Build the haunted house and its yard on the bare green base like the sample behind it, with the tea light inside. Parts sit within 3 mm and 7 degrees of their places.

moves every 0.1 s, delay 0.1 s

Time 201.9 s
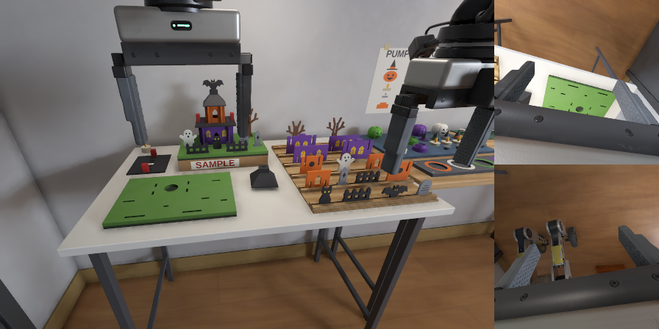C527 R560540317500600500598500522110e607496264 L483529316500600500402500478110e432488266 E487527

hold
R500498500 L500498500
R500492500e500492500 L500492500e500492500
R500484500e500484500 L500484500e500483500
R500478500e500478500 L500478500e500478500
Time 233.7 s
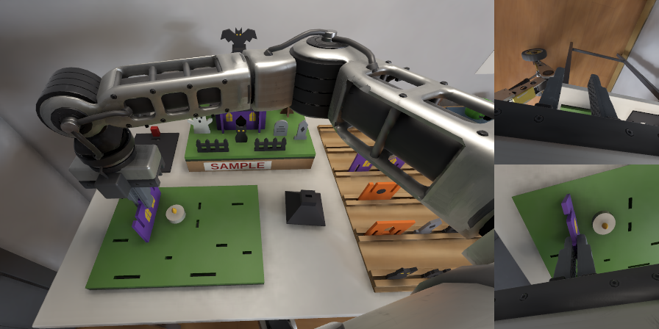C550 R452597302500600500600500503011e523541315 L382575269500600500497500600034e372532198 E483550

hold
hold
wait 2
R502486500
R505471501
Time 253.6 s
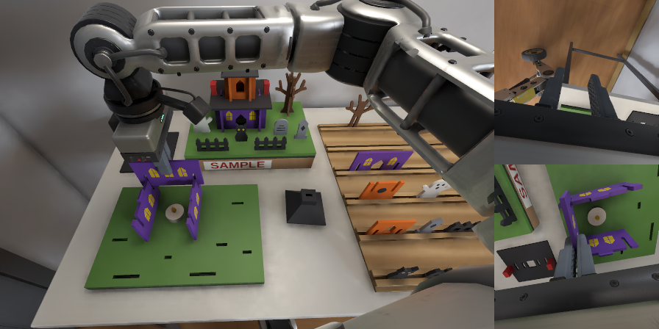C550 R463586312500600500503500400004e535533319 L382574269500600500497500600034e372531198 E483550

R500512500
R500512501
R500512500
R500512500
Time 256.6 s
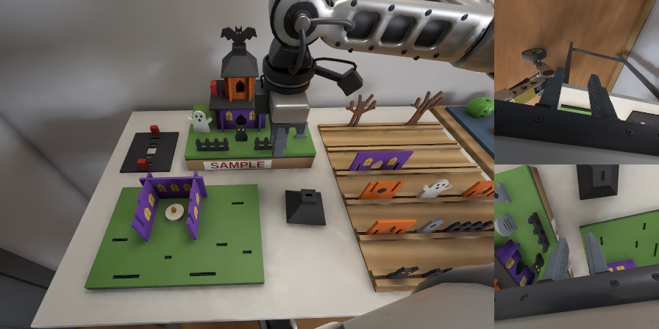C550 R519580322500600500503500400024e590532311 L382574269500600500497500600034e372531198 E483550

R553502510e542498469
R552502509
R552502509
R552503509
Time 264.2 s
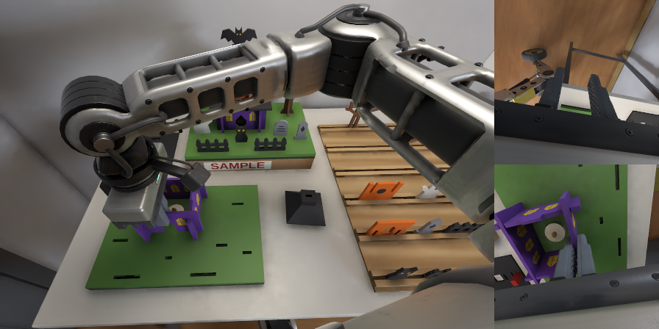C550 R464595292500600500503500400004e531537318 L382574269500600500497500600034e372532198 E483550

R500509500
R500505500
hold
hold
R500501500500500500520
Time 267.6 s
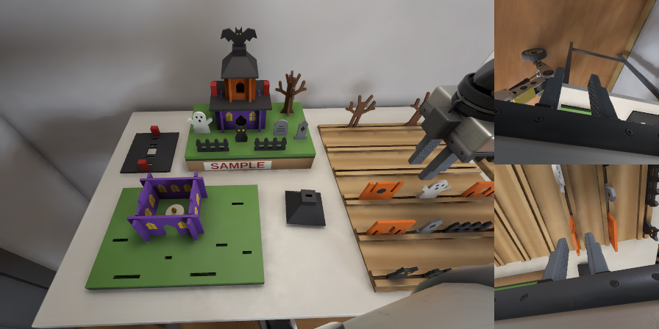C550 R578582310500600500503500400024e626532256 L382574269500600500497500600034e372532198 E483550

R540517506e501500483
R525520504
R511514502
hold
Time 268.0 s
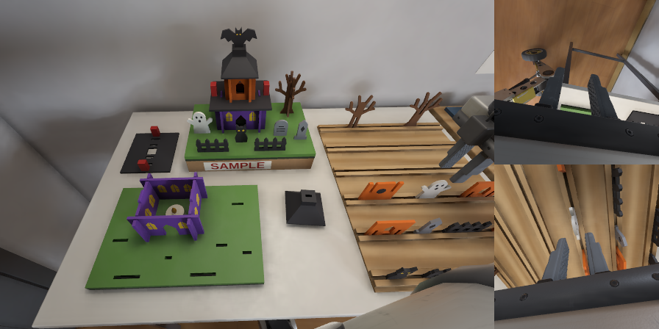C550 R596590312500600500503500400024e626532247 L382574269500600500497500600034e372532198 E483550

hold
hold
R500500500
R500502500
R500511500
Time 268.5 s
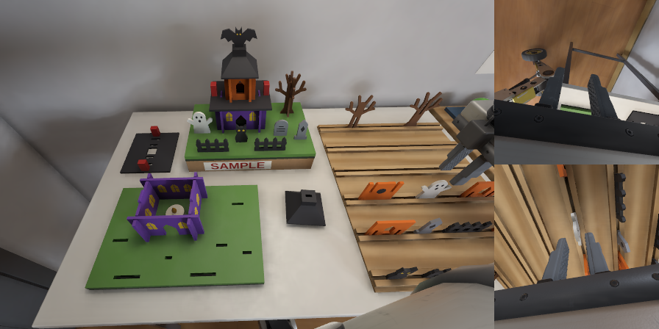C550 R596591312500600500503500400024e626532247 L382574269500600500497500600034e372532198 E483550

R499520500
R499524500
R500522500
R500513500
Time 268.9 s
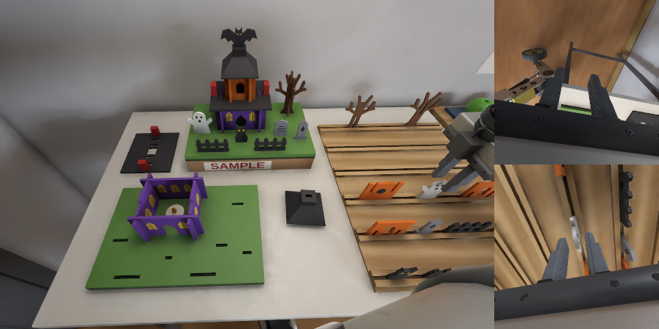C550 R596599312500600500503500400024e626531248 L382574269500600500497500600034e372532198 E483550

R500505500
hold
hold
R500499500500500500476
hold
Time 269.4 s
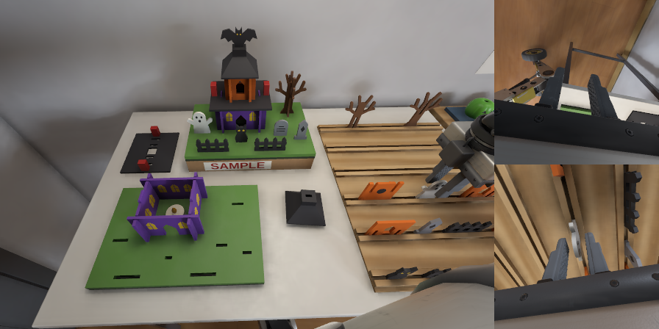C550 R596601312500600500503500400024e626531249 L382574269500600500497500600034e372532198 E483550

hold
hold
hold
hold
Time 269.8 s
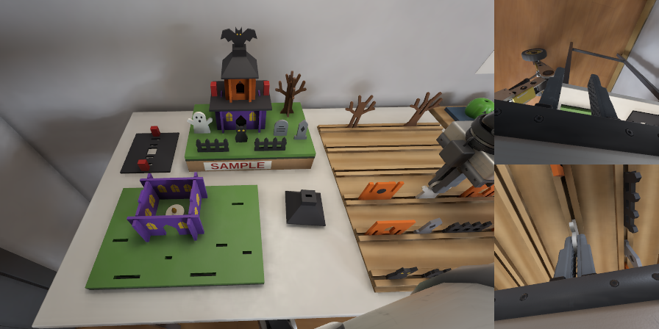C550 R596601312500600500503500400004e626531249 L382574269500600500497500600034e372532198 E483550

R500491500
R498480500
R492470499e501504498
R483466497
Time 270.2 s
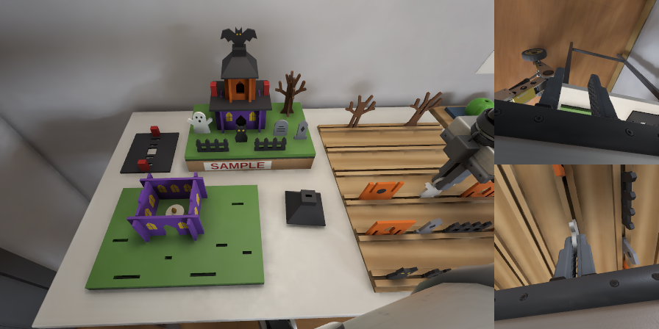C550 R595595312500600500503500400004e626532248 L382574269500600500497500600034e372531198 E483550

R472465496
R462468494
R456473494
R453478493
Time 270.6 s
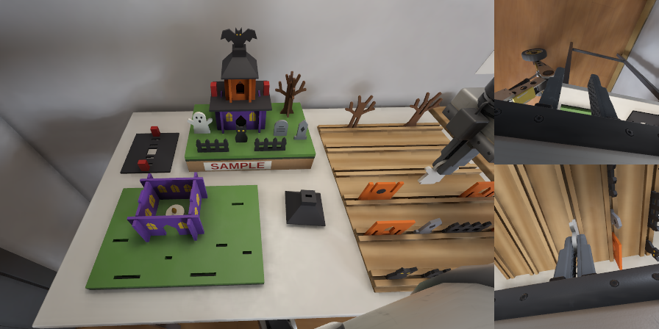C550 R582581310500600500503500400004e626532255 L382575269500600500497500600034e372532198 E483550

R450481492
R449484492
R449486492
R448488493
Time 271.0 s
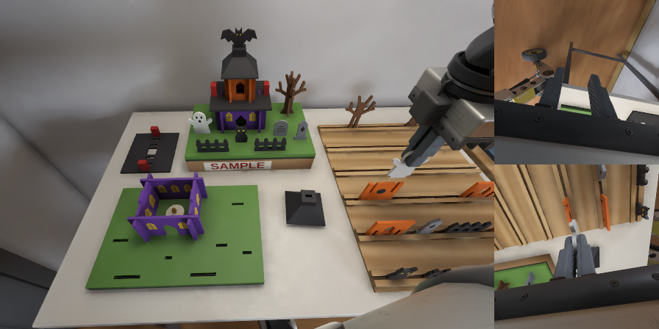C550 R560573307501600500503500400004e621531275 L382575269499600500497500600034e372532198 E483550

R448489492e470492554
R447490492e464488553
R447491492e458486550
R447492492
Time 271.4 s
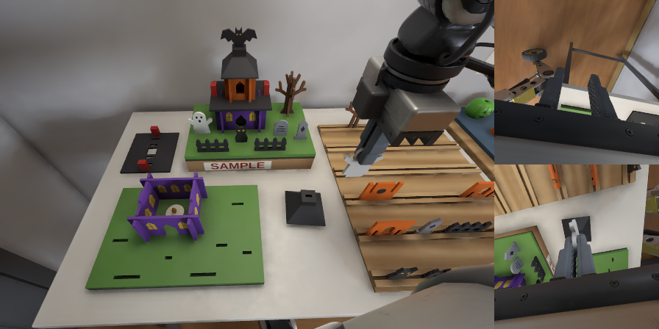C550 R538568304501600500503500400004e605527298 L382575269499600500497500600034e372532198 E483550

R448492492
R447492492
R447492492
R447493492
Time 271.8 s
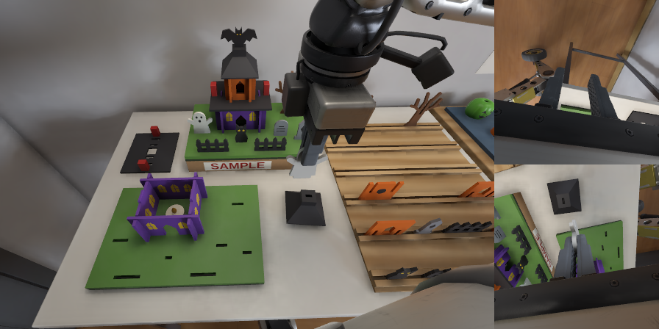C550 R515565300501600500503500400004e581522314 L382574269499600500497500600034e372532198 E483550

R447495492e443487516
R447496492e443487510
R447498492
R447500492
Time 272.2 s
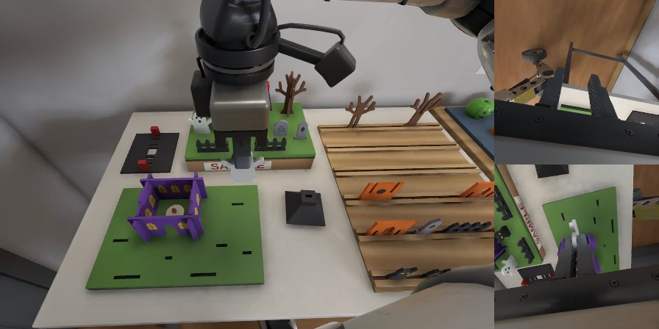C550 R492562297501600500503500400004e556517319 L382575269499600500497500600034e372532198 E483550

R447502492
R447505492
R448510492
R449514493
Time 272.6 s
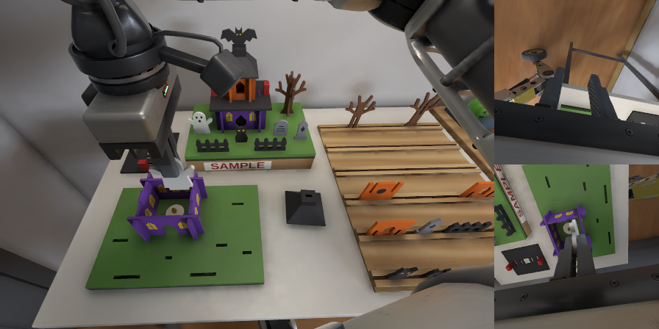C550 R469564293501600500503500400004e533516317 L382574269499600500497500600034e372532198 E483550

R453519494
R457524494500500501500
R463529495
R470534496
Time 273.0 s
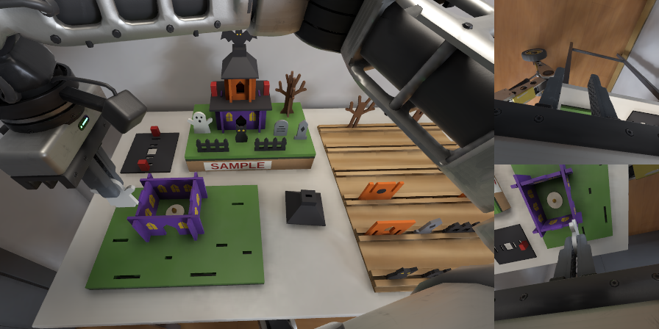C550 R449573290501600500502500400004e516521311 L382574269499600500497500600034e372532198 E483550

R477540498
R483543499
R490540499
R496532499
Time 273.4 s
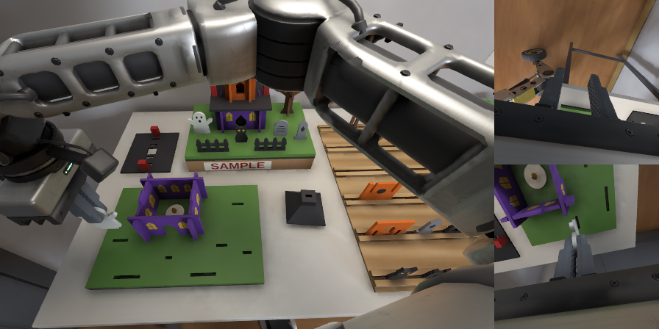C550 R440588289501600500503500400004e510528308 L382574269499600500497500600034e372532198 E483550

R499518500
hold
hold
hold
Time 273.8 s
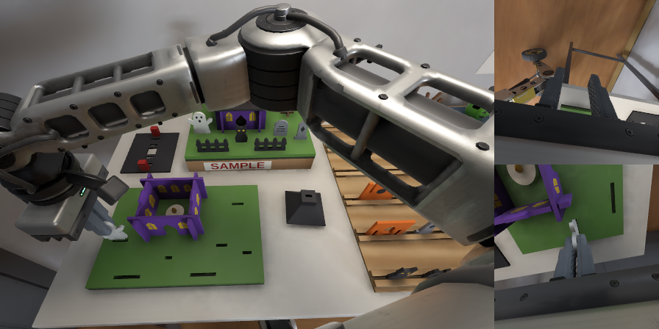C550 R439596289500600500503500400004e508533308 L382575269500600500497500600034e372532198 E483550

R500501500
R500503500
R500505500
R501505500
R501506500
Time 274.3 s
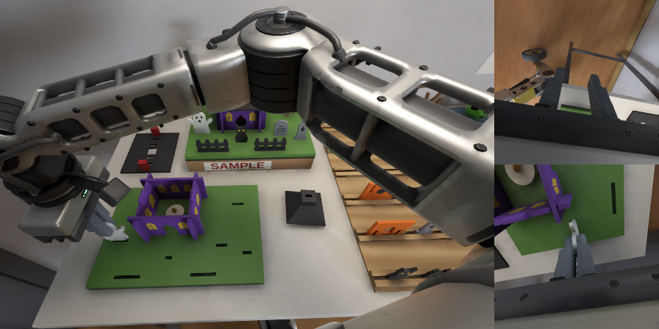C550 R439598289500600500503500400004e508534308 L382575269500600500497500600034e372532198 E483550

R500506501
R500506501
R500504500
R500502500
